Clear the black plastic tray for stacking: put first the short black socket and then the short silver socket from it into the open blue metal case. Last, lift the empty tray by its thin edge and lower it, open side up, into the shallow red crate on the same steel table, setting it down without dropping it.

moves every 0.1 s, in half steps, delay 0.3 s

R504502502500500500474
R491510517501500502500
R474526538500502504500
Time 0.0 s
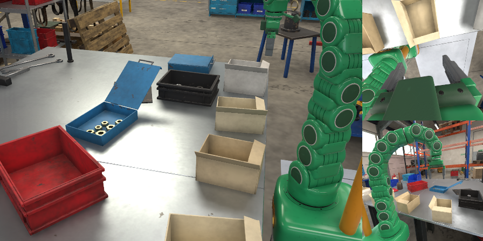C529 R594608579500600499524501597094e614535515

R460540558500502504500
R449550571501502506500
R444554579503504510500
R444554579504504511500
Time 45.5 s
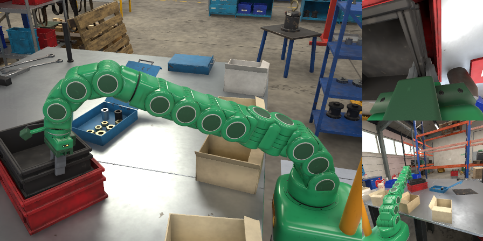C529 R410663448485599494564505423018e488606463

R504540500502500499500
R501536502501502502500
R501528502
R505524501501500502500
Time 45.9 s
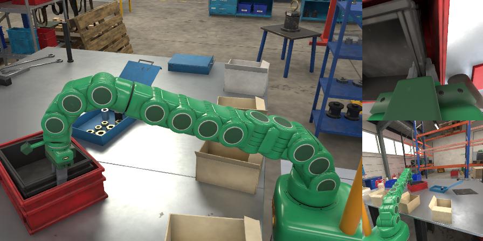C529 R411675447491599492565500424018e485612463

R502518503
R504516502
hold
R503498501
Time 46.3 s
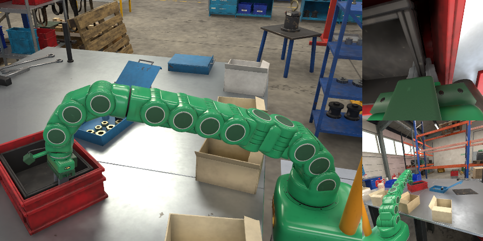C529 R410682447490599492564500423018e485612462

hold
hold
R501502502500500500511
hold
hold
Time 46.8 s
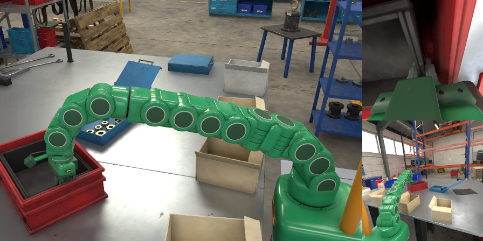C529 R411685447490599492564500423017e485612462

R503498501
R504484502
R506460503
R508438507500500504500
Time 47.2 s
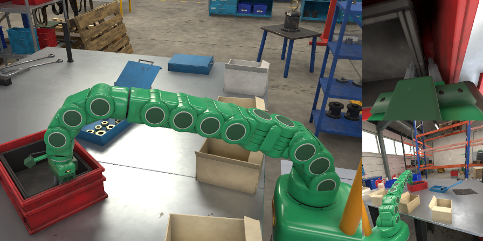C529 R410685447490599492564500423028e485613462

R509426508498500508500
R509422508499500510500
R508422507499500510500
R506438506498500508500
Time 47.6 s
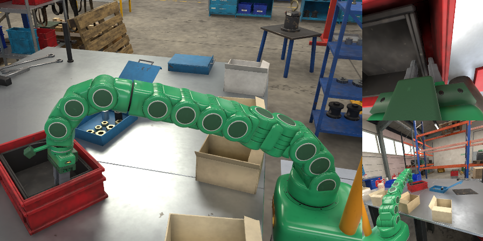C529 R411675448487599492564502423028e487608463

R502474503
hold
R501500502
hold
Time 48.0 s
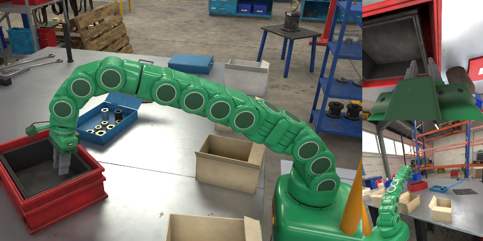C529 R412662449481598490564505423028e493596464

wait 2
R504498502
hold
R503498501
hold
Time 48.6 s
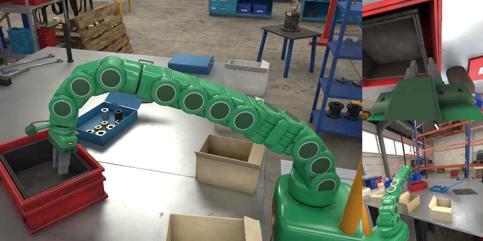C529 R412661449481598490564505423028e493596464

hold
R528468505500500500540
R553440508500500500540
R564436511500500500540
R567452512500500500528
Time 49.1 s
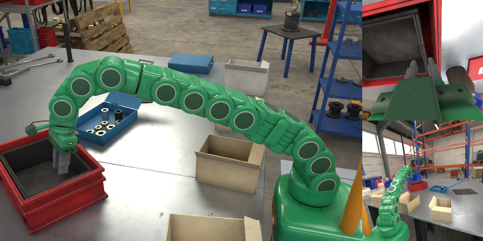C529 R412661449481598490564505423028e493596464

R566462510
R556472509
R534482506
R516494504
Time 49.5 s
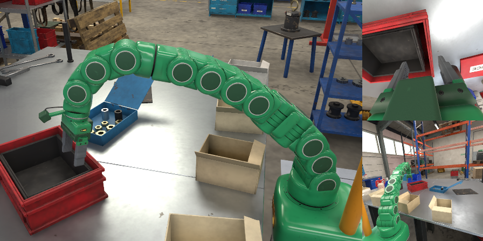C529 R425650451480598490564505423080e506580466

hold
hold
hold
hold
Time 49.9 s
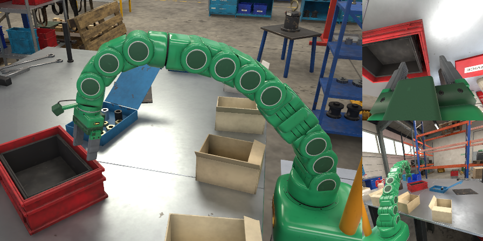C529 R432646452480598490564505423080e513573467

hold
hold
hold
hold
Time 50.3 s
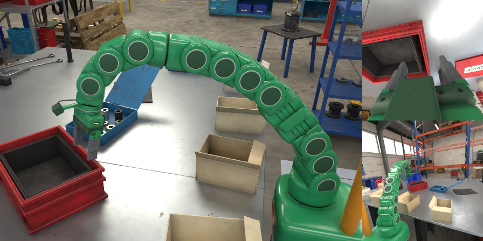C529 R432646452481598490564505423080e513573467

hold
hold
hold
hold
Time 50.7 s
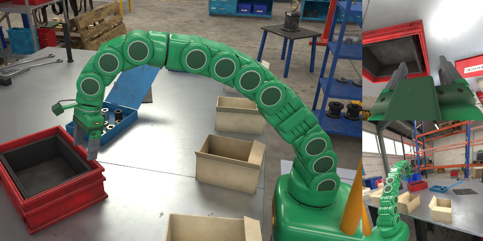C529 R432646452481598490564505423080e513573467

done
